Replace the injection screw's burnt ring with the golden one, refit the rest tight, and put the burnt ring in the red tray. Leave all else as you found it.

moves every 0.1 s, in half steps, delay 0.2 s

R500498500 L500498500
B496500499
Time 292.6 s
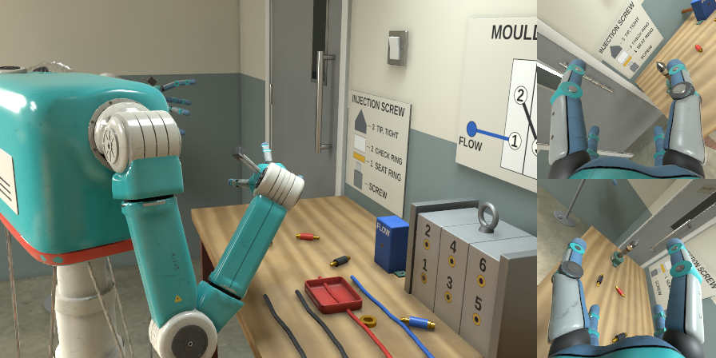C516 R500577524491522597599498510126t500427623i572500623m500572623r428500623e466617441 L444552627596525512511505401126t500573623i573500623m500427623r427500623e321536630

B485500498
R496496496 B471500495
B459500492
B449500489
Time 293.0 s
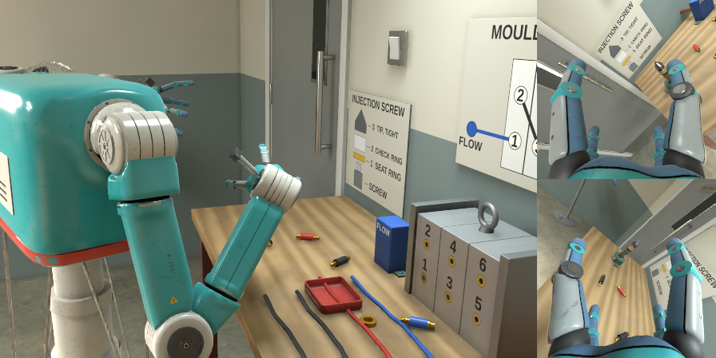C516 R495577520491522597600498510126t500427623i572500623m500572623r428500623e460617437 L440553623596526512511505401126t500573623i573500623m500427623r427500623e316536627

B442501487
B440500486
B442500489
B448500488
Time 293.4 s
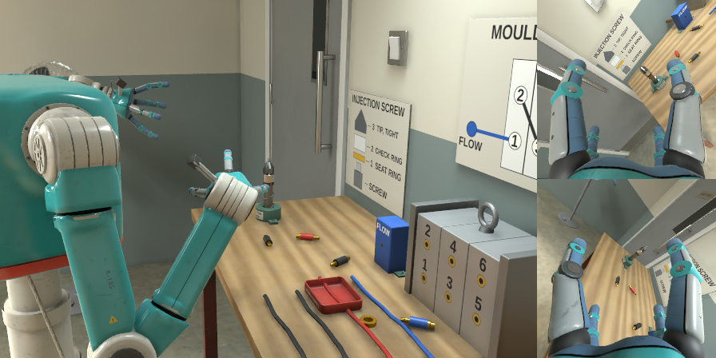C516 R476577503493522597600498507126t500427623i572500623m500572623r428500623e439617422 L423552608596525509508505400126t500573623i573500623m500427623r427500623e300536615

B458500489
B471500491
B485500494
B496500501
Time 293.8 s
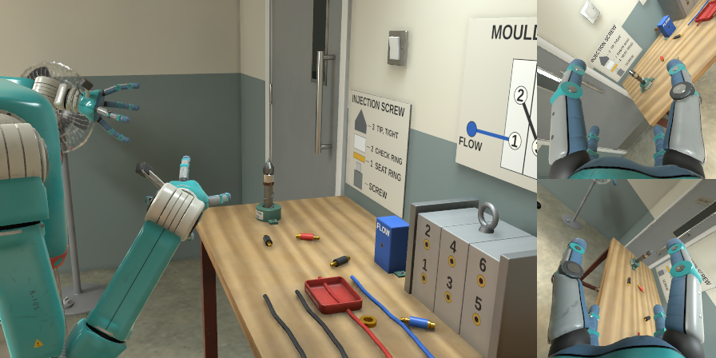C516 R461576490496522598600497505126t500427623i572500623m500572623r428500623e423617410 L410552595597525507506505400126t500573623i573500623m500427623r427500623e289536606

B501501512
L500498500 B502501525
R496496498 L494496496e498492498 B503501539
Le498490498 B504502548
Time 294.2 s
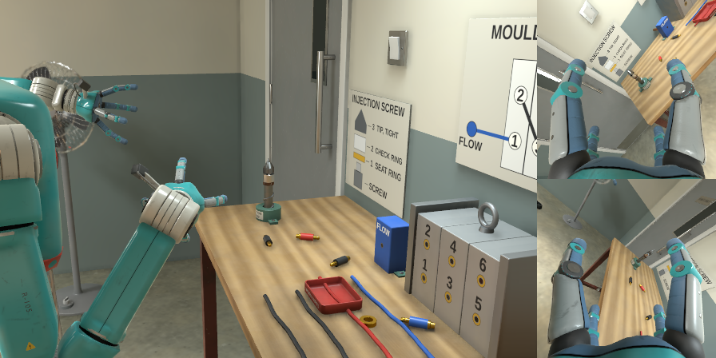C516 R461577492494522597600498507126t500427623i572500623m500572623r428500623e424617410 L408552596596525509508505400126t500573623i573500623m500427623r427500623e285536604

L500500504 B505503557
B506503564
L498496498 B506504569
R500498502 Le498492498 B506506571
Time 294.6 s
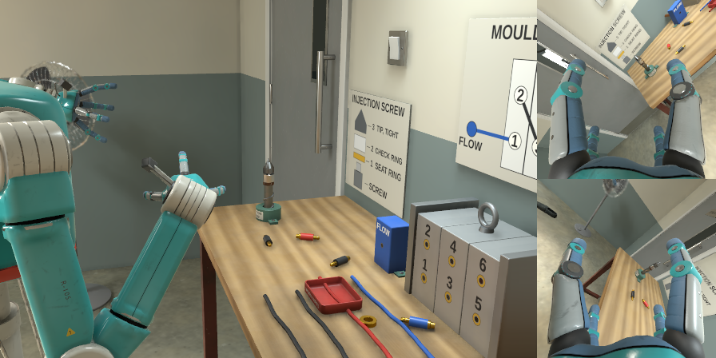C516 R459577508478522595597498523126t500427623i572500623m500572623r428500623e436617421 L390552602594525524524505403126t500573623i573500623m500427623r427500623e268535590

B506507575
B506508575
B507510573
B507512574
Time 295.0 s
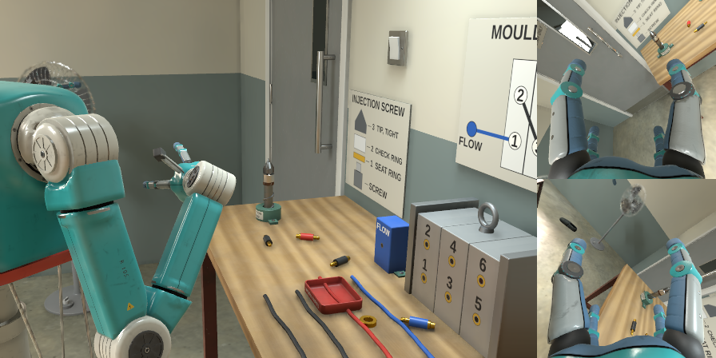C516 R453577529457522588590498544126t500427623i572500623m500572623r428500623e450617440 L364552606586525545545505411126t500573623i573500623m500427623r427500623e248534566

B507513570
B507514564
R500498498 Le498512500 B507516558
B505517551
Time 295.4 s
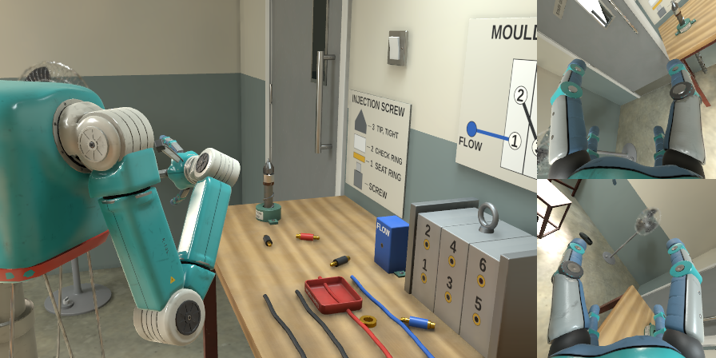C516 R442577549438522576577498564126t500427623i572500623m500572623r428500623e460617462 L338552603573525563564505424126t500573623i573500623m500427623r427500623e234534538

B504518542
B503519535
B502520526
B500521517
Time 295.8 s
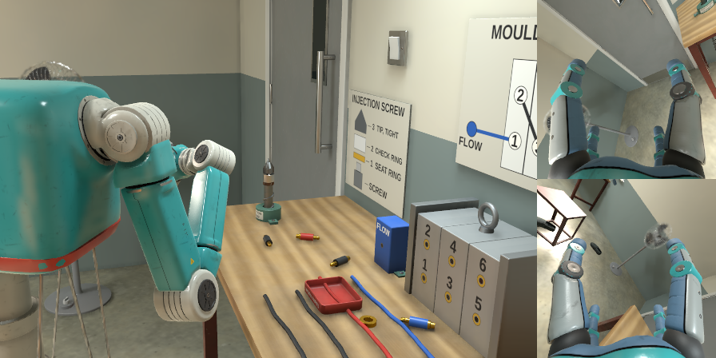C516 R433577562428522566567498574126t500427623i572500623m500572623r428500623e463617478 L322552600563525573575505434126t500573623i573500623m500427623r427500623e229535520

R502498498 B499521509
L502496496 B500522501
B503522491
B508522476
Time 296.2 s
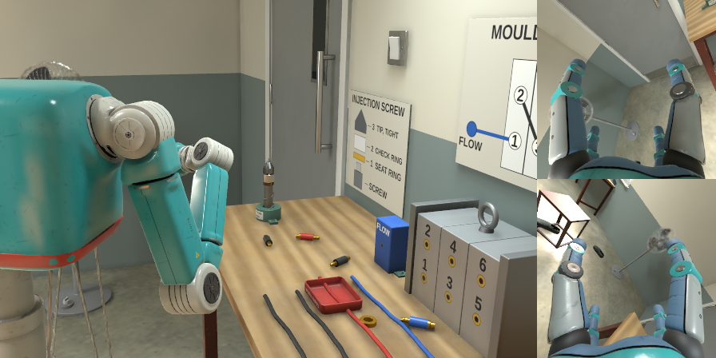C516 R431577565426522563565498576126t500427623i572500623m500572623r428500623e464617482 L319552600561525575577505436126t500573623i573500623m500427623r427500623e229535517

R502498500 L502498502 B514521457
L502498504 B520520436
Re527492486 B524519420
R502498500e552484474 L502500502 B528518409
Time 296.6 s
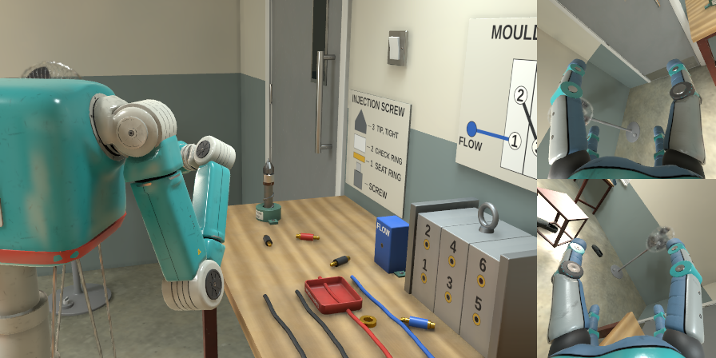C516 R436577569428522566568498574126t500427623i572500623m500572623r428500623e465617485 L325552608564525573574505433126t500573623i573500623m500427623r427500623e231535530

Re556480472 L502498500 B531515401
Re542484477 L504498502 B534513396
Re529488482 B537511391
Re519492487 L500498500500502500500 B539508388
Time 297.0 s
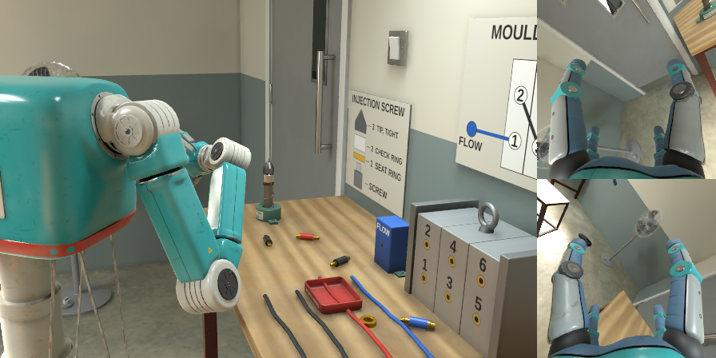C516 R452577569442522579580498560126t500427623i572500623m500572623r428500623e474613475 L351552629576525560561505421126t500573623i573500623m500427623r427500623e244535570

R502500500 B539506388
Le500506500 B539504389
B539501393
Re492504507 B538499399
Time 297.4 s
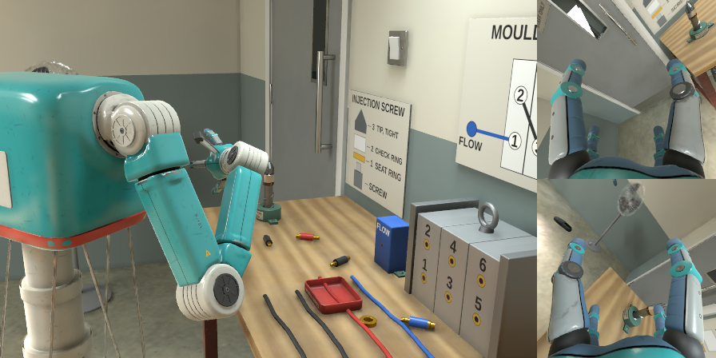C516 R471577565462522590592498539126t500427623i572500623m500572623r428500623e473612466 L387552647588525539539505408126t500573623i573500623m500427623r427500623e269535614

Re481510517 B536497407
Re474516530 B533495419
Re477518536 B529493437
Re482514533 B524492455
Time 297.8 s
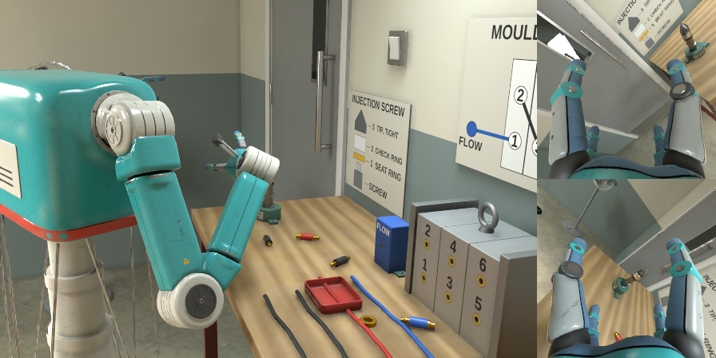C516 R488577555485522596599498516126t500427623i572500623m500572623r428500623e463614463 L426552655595525517516505401126t500573623i573500623m500427623r427500623e303536652

Re488510527 L496496498500498500500 B518491473
R498496500 B512490490
R498496502e488508533 L494496498 B506489501
hold
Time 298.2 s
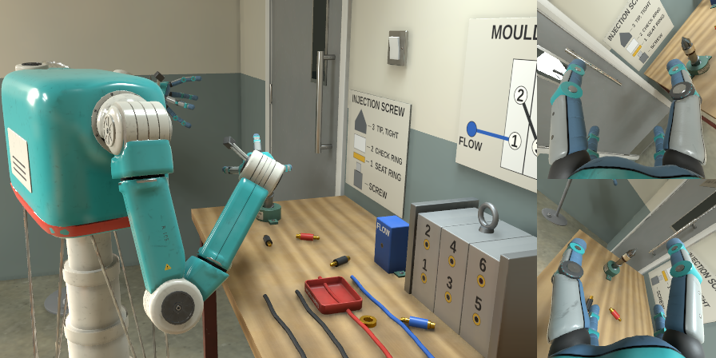C516 R496577550496522598600498504126t500427623i572500623m500572623r428500623e458616467 L446553656596526507506505400126t500573623i573500623m500427623r427500623e323536667

R496496498
hold
hold
hold
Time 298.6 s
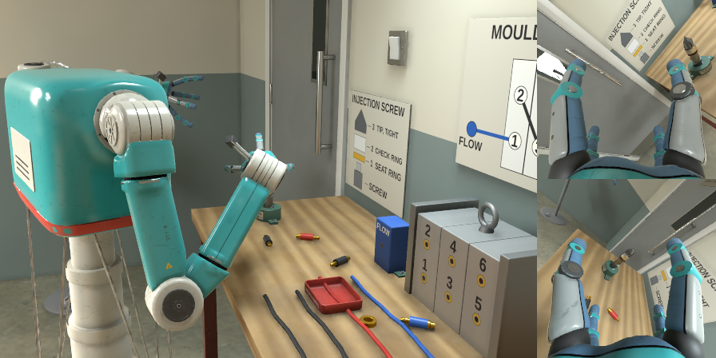C516 R496577551496522598600498505126t500427623i572500623m500572623r428500623e458617471 L446552657596525507506505400126t500573623i573500623m500427623r427500623e323536667

hold
hold
hold
R510494497492502501500 L510502493503500508500t500497500i497500500m500503500r503500500 B500500500
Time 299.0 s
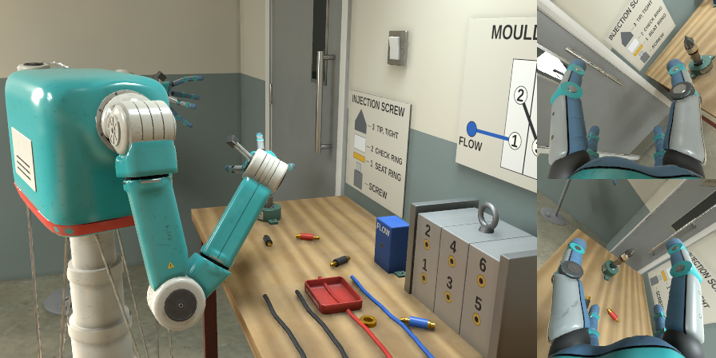C516 R496577551495522598600498505126t500427623i572500623m500572623r428500623e458617471 L445552657596525507506505400126t500573623i573500623m500427623r427500623e323536667

R520492495484504503500 L521502490505500514500t500489500i489500500m500511500r511500500e536514523
R526492496480504503500 L530502494505500514500t500488500i488500500m500512500r512500500e550604528
R518492497482504503500 L523506484503502514500t500490500i489500500m500511500r511500500e570660525
R512490493484504503500 L516508477503504516500t500493500i489500500m500511500r511500500e591654513
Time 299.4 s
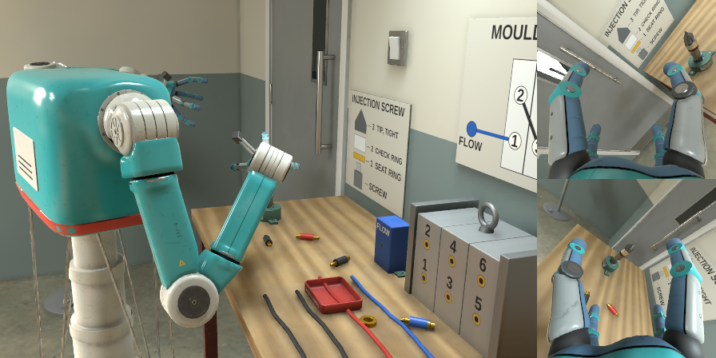C516 R501576551497531595600500503126t500427623i572500623m500572623r428500623e467615471 L450553657594532509506508401113t500563623i563500624m500437624r437500624e330544671

R520492493484504503500 L522508474505504518500t500495500i489500500m500511500r511500500e602628503
R527490492478506504500 L532510472508504522500t500495500i489500500m500511500r511500500e609576506
R531486490470508504500 L538514465508506527500t500494500i489500500m500511500r511500500e608508520
R535484485466510506500e595444487 L545514461508506531500t500493500i489500500m500511500r511500500
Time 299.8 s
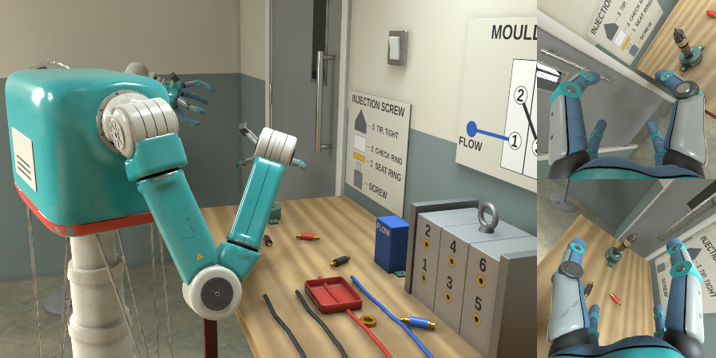C516 R504575550499543590600503500126t500427623i572500623m500572623r428500623e478611470 L454556650590544506501512401092t500555624i551500623m500449623r449500623e350570673

R537484485464510507500e600422467 L549516460508506533500t500492500i488500500m500512500r512500500
R535484485462512505500e595408455 L549516460508508533500t500491500i488500500m500512500r512500500
R531484484464512505500e585398458 L549516460508508533500t500492500i495500500m500505500r505500500
R527484482464512505500e573396461 L549514460506510534500t500490500i494500500m500506500r506500500
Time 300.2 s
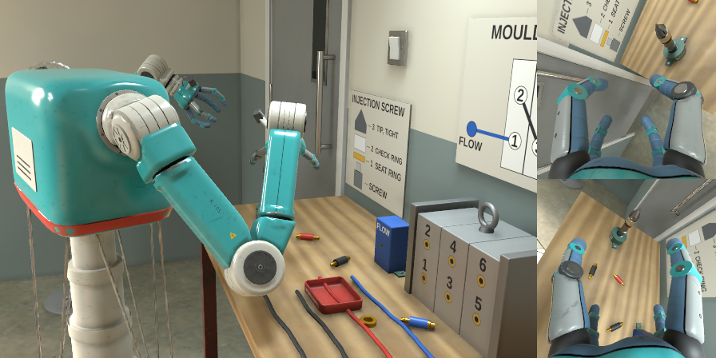C516 R512572546503565576599506491126t500427623i572500623m500572623r428500623e499595465 L464560642577564506492518402070t500546624i537500624m500463624r463500624e374563677

R527484482464512505500e564390467 L549514460506510534500t500494499i498500499m500502499r502500499
R525484480464514503500e552390474 L549516460506510534500t500491498i483500495m500517495r517500495
R523484480466514502500e541392483 L549516460504510532500t500496500i498500500m500502500r502500500
R520484478466514500500e533396490 L547516460504512532500i500500501m500500501r500500501
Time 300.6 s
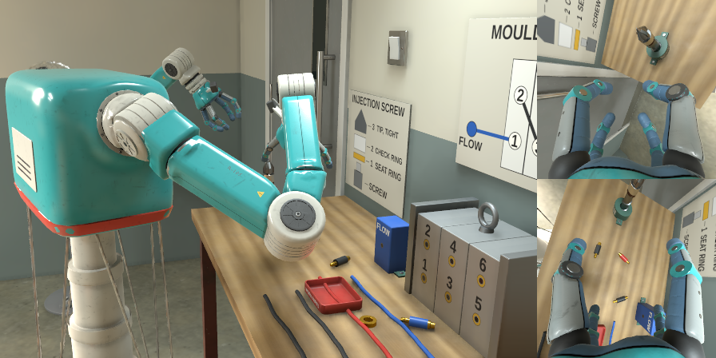C516 R518570542507583555598505479126t500427623i572500623m500572623r428500623e513571457 L475565633558581505480520404053t500536623i530500622m500470622r470500622e397556673

R518484479466514500500e528400498 L547516460502512532500t500489498i490500497m500510497r510500497
R515484479466514500500e523408506 L549516460502512532500t500498500i503500500m500497500r497500500e571458463
R515484479466514500500e517416513 L549516460502512532500i505500501m500495501r495500501e571450457
R512484477466516500500e513424517 L549516460502514532500e570454449
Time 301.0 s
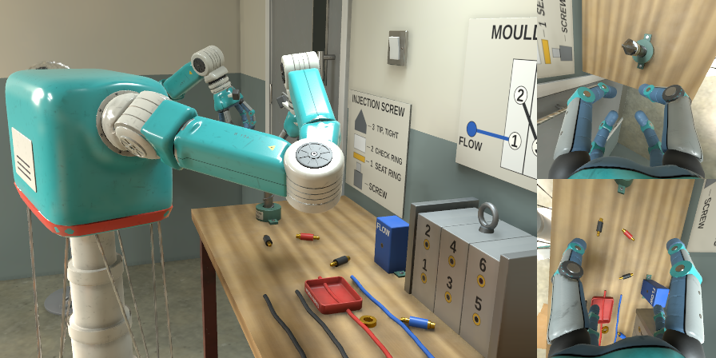C516 R522567537511595531595500469126t500427623i572500623m500572623r428500623e519550457 L485570625537593503467516407038t500528622i523500621m500477621r477500621e414549665

R508484475466516498500e512432521 L549518458500514532500e566460443
R506484473466514498500e508438524 L549516462500512530500e567466433
R506486471466514496500e506446522 L546514467500512528500
R504486472466514496500e504450524 L536512471498510524500
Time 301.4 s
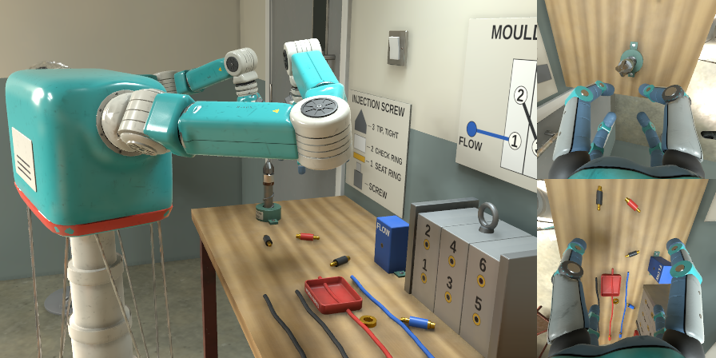C516 R525565531513599504591490459126t500427623i572500623m500572623r428500623e522535461 L496574616514599501455507411049t500531623i531500623m500469623r469500623e429540653

R500486474468514496500e504458526 L524508478499506516500e535486451
R498488478474512496500e501470520 L511506489499504510500e516486473
R499490484482508497500e501478516 L504496496
R499496490490506499500e500488506
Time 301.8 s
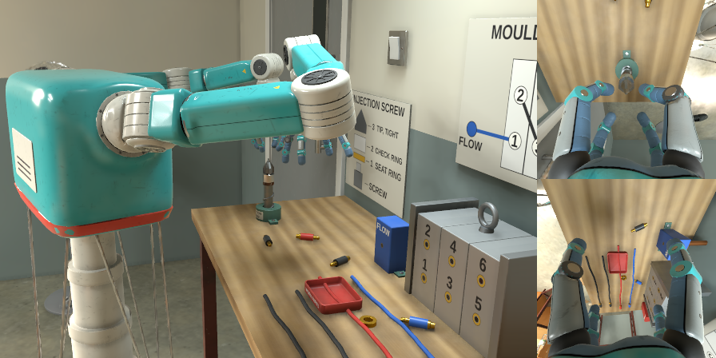C516 R526562525515597479586477454126t500427623i572500623m500572623r428500623e522525465 L501576612500600500450500413049t500531623i531500623m500469623r469500623e437536642

R500496496e500494502
R498496498e500500498
hold
hold
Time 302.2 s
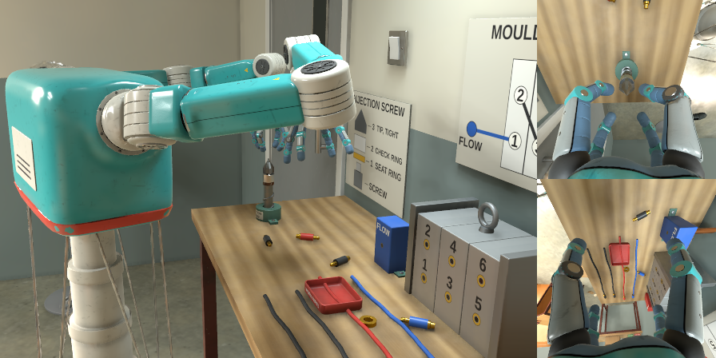C516 R526562524515596475584475453126t500427623i572500623m500572623r428500623e522524466 L501576611500600500450499414049t500531623i531500623m500469623r469500623e437536642

hold
hold
R496496500 L498494498
hold
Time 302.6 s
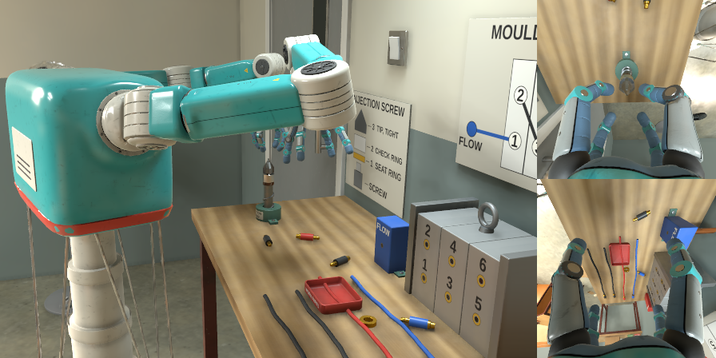C516 R526562524515596475584475453126t500427623i572500623m500572623r428500623e522524466 L501576611500600500450500414049t500531623i531500623m500469623r469500623e437536642

hold
hold
L498518500t500495500i495500500m500505500r505500500
L496540500
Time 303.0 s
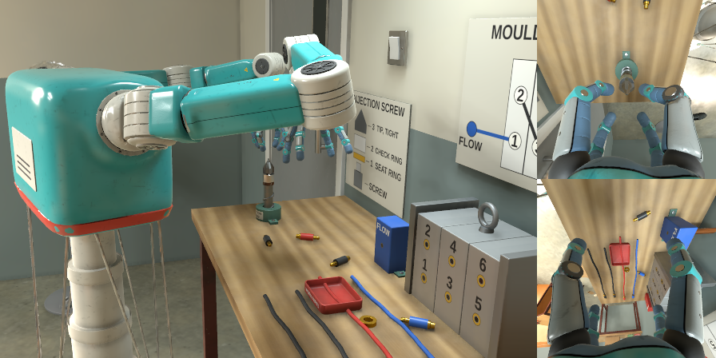C516 R526562524515596475584475453126t500427623i572500623m500572623r428500623e522524466 L501576611500600500450500414049t500531623i531500623m500469623r469500623e437536642

L496550500t500495500i495500500m500505500r505500500
L498548500i496500499m500504499r504500499
L498540498t500490496i485500494m500515494r515500494
L498532498t500496499i494500498m500506498r506500498
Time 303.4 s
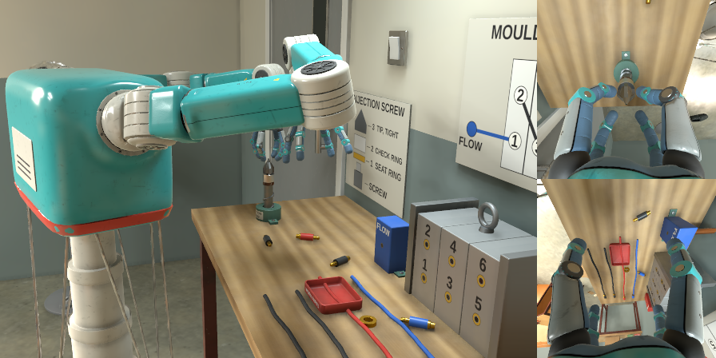C516 R526562524515596475584475453126t500427623i572500623m500572623r428500623e522524467 L501586612500600500450499413039t500526623i526500623m500474623r474500623e436541643

L498516498t500491497i487500495m500513495r513500495
L498504500t500504502i506500503m500494503r494500503
Lm500492503
Lt500501502i503500503m500493503
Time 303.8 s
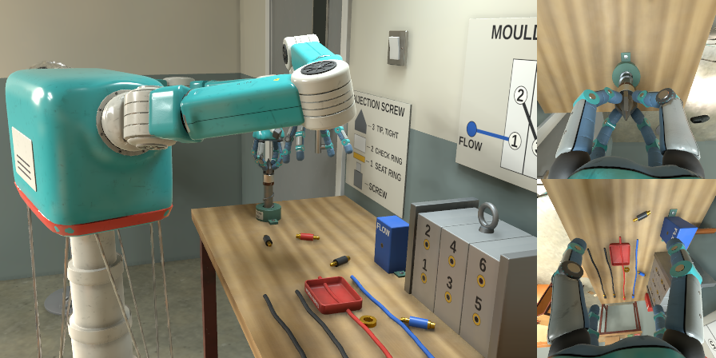C516 R526562524515596475584475453126t500427623i572500623m500572623r428500623e522524467 L501590612500600500450500414023t500518621i516500620m500483620r483500620e436544643

Lt500490501i491500501r497500501
hold
Lt500497498i495500498m500507498r508500498
Lt500490493i484500490m500523491r523500491
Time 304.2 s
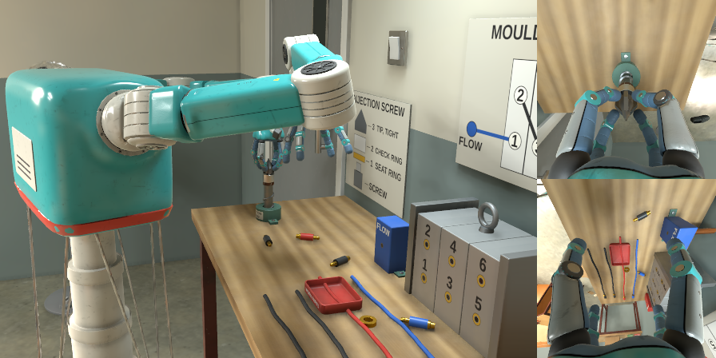C516 R526562524515596475584475453126t500427623i572500623m500572623r428500623e522524467 L501591612500600500450500414025t500515623i515500623m500476623r477500623e436544643

Lt500483489i475500482m500532483r531500483
Lt500487493i480500487m500522489r522500489
L498496498t500486492i477500485m500524487r524500487
Lm500524486r524500486
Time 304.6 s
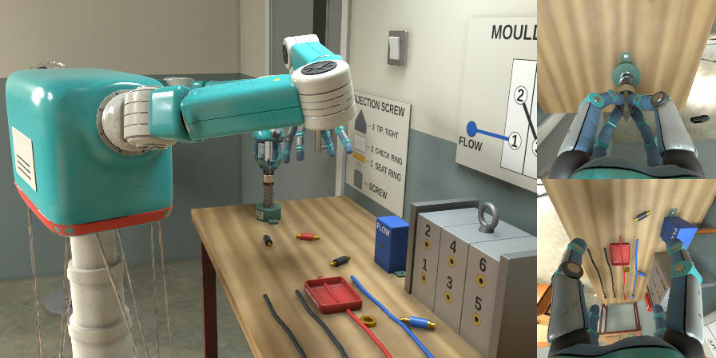C516 R526562524515596475584475453126t500427623i572500623m500572623r428500623e522524467 L501591612500600500450499414015t500512621i512500621m500484621r484500621e436544643

hold
hold
R498496500t500508500i492500500m500492500r508500500e498490498 L498496500500456500500
R498496502t500512500i488500500m500488500r512500500e498488502 L498496500500414500500
Rt500511500i489500500m500489500r511500500e498490502 L498496500500398500500t500485491i476500484m501526484r526500484
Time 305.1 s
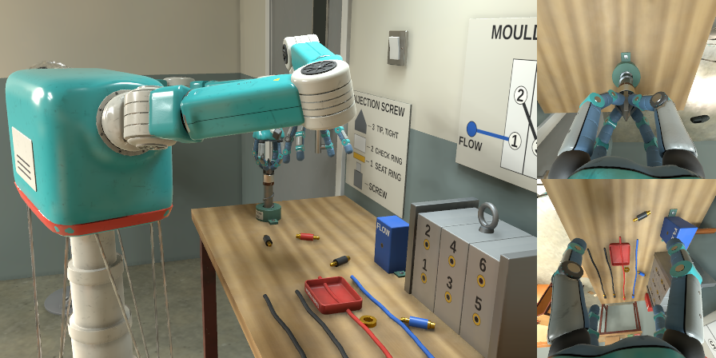C516 R526562524515596475585475453126t500429623i570500624m500570624r430500624e522523466 L501591612500600500461500408015t500512621i512500621m500484622r485500622e436544643

Rt500509499i490500499m500490499r510500499 L498496498500396500500t500483489i473500480m501529480r529500480
Rt500506500i490500500m500490500r510500500 L496496498500394500500t500481487i470500477m501531477r531500477
Rt500505500i489500500m500489500r511500500 L496496498500396500500t500480486i469501475m501533475r532501475
Rt500505500i488500500m500488500r512500500 L496496498500396500500m501533475e498514498
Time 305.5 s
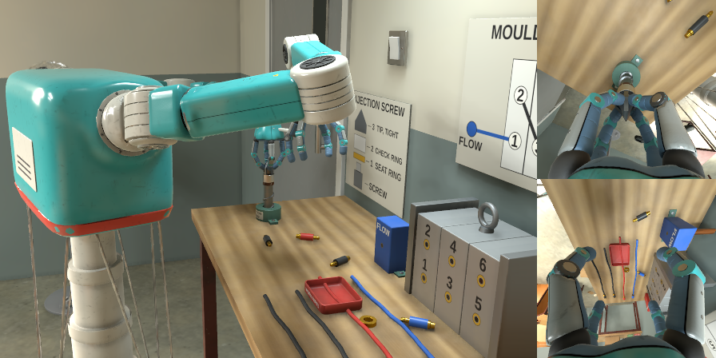C516 R526562525515596475585475453099t500443623i556500623m500556623r444500623e522522467 L501591612500600500535500406014t500512621i512500621m500484621r485500621e436545642

Rt500506500i489500500m500489500r511500500 L494496496498396500500i469501475m501533475r532501475
R496498498t500508500i489500500m500489500r511500500 L494496496498396500500
Rt500508500i488500500m500488500r512500500 L494496496500396500500
Rt500509500i489500500m500489500r511500500 L494496494500396500500
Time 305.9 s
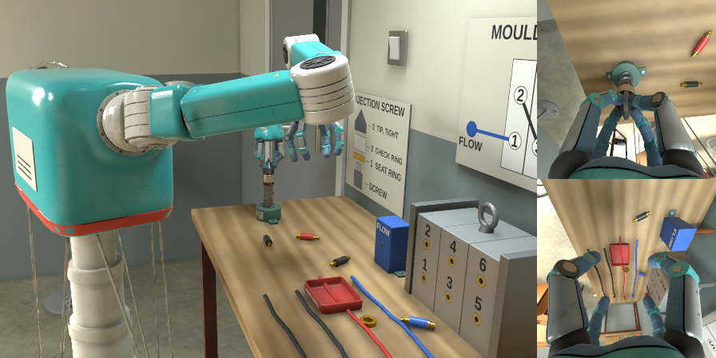C516 R526562525515596475585475453079t500450623i543500623m500543623r457500623e522522467 L502591612500600500590500457014t500512621i512500621m500484621r485500621e436548642

Rt500509500i495500500m500495500r505500500 L496496494498398500500i470501475m501532475r532501475
Rt500512500i496500500m500496500r504500500 L495496492498398500500i470501475m501532475r532501475e500500500
Rt500503499i493500498m500493498r507500498 L495496492498396502500i470501475m501533475r532501475
Rt500513496i478500492m500478492r522500492 L497496492500396502500i470501476m502532475r532501475
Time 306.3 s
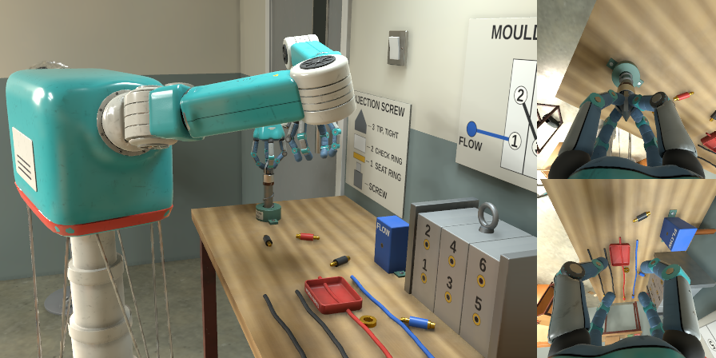C516 R526562525515596475584475453058t500462623i534500624m500534624r466500624e522522466 L501591613500600500595500532014t500512621i512500621m500484621r485500621e436549642

Rt500503499i497500499m500497499r503500499 L497496492500398500500i470501476m502532475r532501475
Rt500512498i489500497m500489497r511500497 L497496492500398498500i470501476m502533475r532501475e500496502
Rt500498502i511500504m500511504r489500504 L499496492498396500500i470501476m502533475r532501475e500492502
L499496492498396500500i470501476m502533475r532501475e502500498
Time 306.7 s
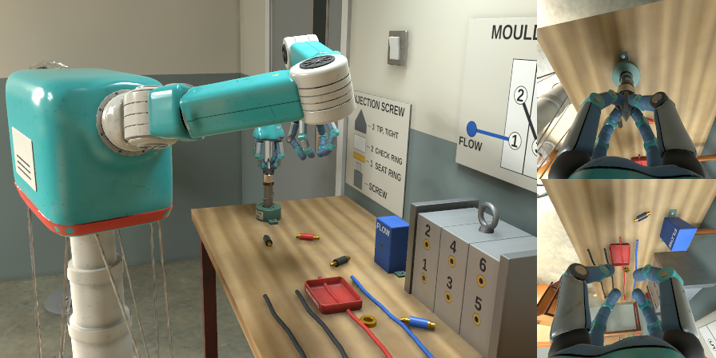C516 R525562525515596475584475453038t500471621i522500620m500522620r478500620e522522467 L501590613500600501546500589014t500512621i512500621m500484621r485500621e436549642

L501496492498398500500t500485490i476501483m502526483r526501483e504508494
L502496494500398500500t500495497i491500495m501510495r510500495e502510494
Ri502500500m500502500r498500500 L504496494500400500500t500501500i501500500m500499500r499500500
L504496494500424500500t500502500i502500500m500498500r498500500
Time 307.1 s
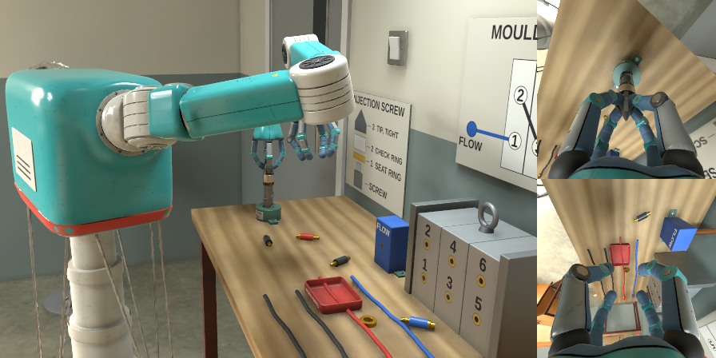C516 R525562525515596475584475453049t500468623i531500623m500531623r469500623e522522467 L500590613499600500472500596015t500512621i513500621m500484621r485500622e436550642

L502496496500454498500t500502500i502500500m500497500r497500500
L502498496500478498500t500503499i502500499m500496500r496500500
L500498498t500508500i509500500m500494501r493500501
Lt500510501i511500501m500494501
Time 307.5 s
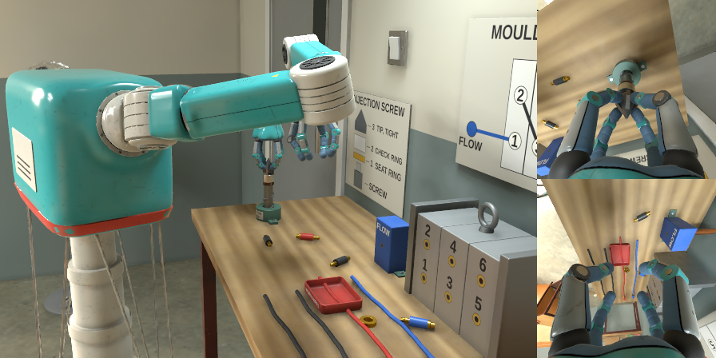C516 R526562525515596475585475453050t500468623i532500623m500532623r468500623e522522467 L501590612500600500437500577022t500517621i517500622m500481622r482500622e436551641

Li510500501r495500501
L498496498500502500500t500503501i504500501m500497501
L498496498500514500500
L498496500500532500500
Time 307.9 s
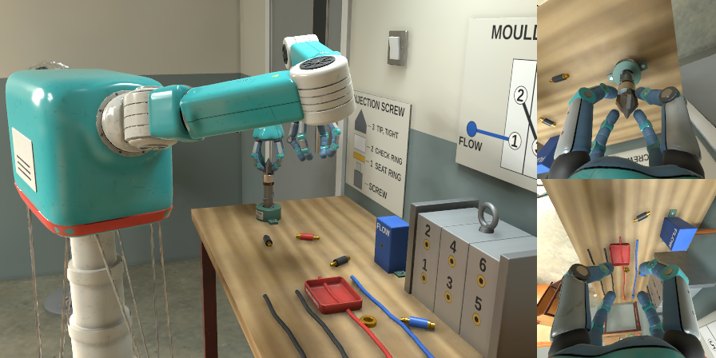C516 R526562525515596475584475453050t500468623i532500623m500532623r468500623e522522467 L501590612500600500437500577037t500526622i527500623m500476623r476500623e436551641

L498498500500566500500i499500500
L498498500500596500500
L500496498500608500500
L500496498502612500500
